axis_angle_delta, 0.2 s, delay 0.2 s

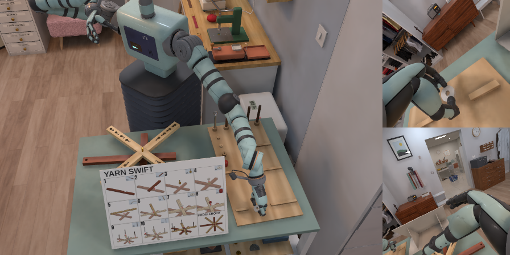R 342 72 499, -2 91 -42, 100 4 4, 81, tips 13 -10 103, 18 89 104, 3 90 105. L 387 799 30, -1 0 -100, -52 -86 0, 13, tips 14 -20 91, 14 -55 92, 5 -37 56. Base. Camera 1092 1012 1185, -56 -41 -72, -59 81 -1

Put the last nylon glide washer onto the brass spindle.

right position: 0.0 0.0 0.0
left position: 0.0 -0.1 0.6; gripper: 0.0; thumb: 0.0 -0.6 -0.2; index: 0.1 0.7 -0.3; middle: 0.0 -0.1 -0.3
base: 0.0 0.0 0.0
